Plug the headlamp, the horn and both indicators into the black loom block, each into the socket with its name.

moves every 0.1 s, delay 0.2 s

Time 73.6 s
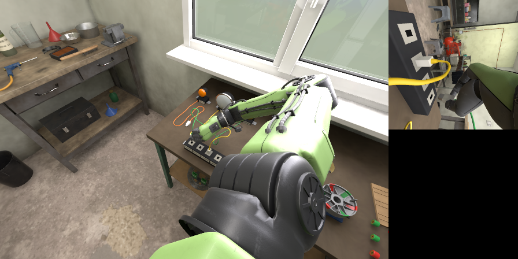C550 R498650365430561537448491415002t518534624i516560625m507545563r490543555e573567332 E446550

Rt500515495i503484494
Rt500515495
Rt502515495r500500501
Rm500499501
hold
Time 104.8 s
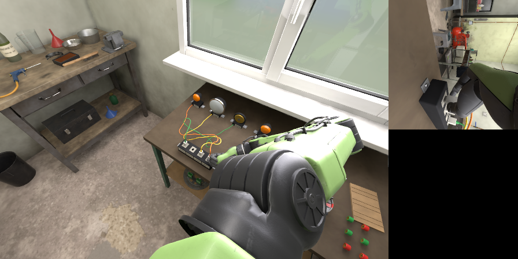C550 R519671350436555553436499423004t513532624i516559625m506545562r490543556e586582312 E446550

Rt504508498i501492498
R500501501t499500500i500500501
R500501500499500500500t500499500i500501500
R500499500499499500500t500497500i500502499
R500494501499497501500t501496500i500503499
R499488501498494503500t500497500
R499485501497493504500t501499500i500504500m500500502r500499502
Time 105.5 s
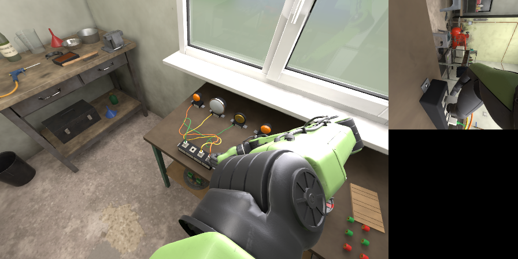C550 R519670349435556551437498422009t513529624i516562625m506545562r490543556e585581313 E446550

R499486501497494504500t502504501i500498501m500499512r500497510
R500491501498496503500
Rt501505500i499495500r500499507
Rt501506500i500493500m500500502
Ri500494500
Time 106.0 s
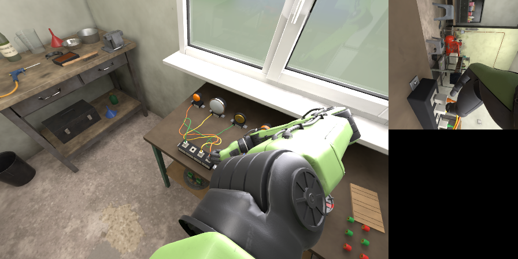C550 R518665350427554543445491417005t515532625i516561626m506544574r490540565e584578316 E446550

Rt500504500i501493500
Rt500505500i501493499
R500501500t500502499i501496499
Rt501508498i502490497m500500499r500500499
R500501500501501499500t502514495i503485494m500500497r500500497
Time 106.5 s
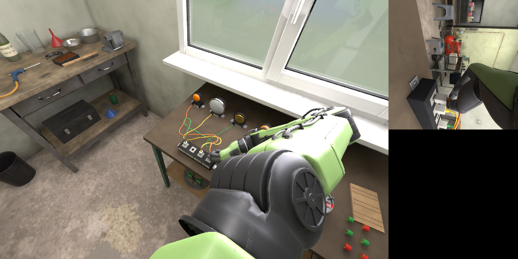C550 R518665350427554543445491417000t515536625i516554626m506544574r490540566e584578316 E446550

R500501501t502517494i503482493
Rm500500497r500500497
R501503502500501499500m500500497r500500497
R501504502m500500497r500500497
R502505502500502499500m500500497r500500497
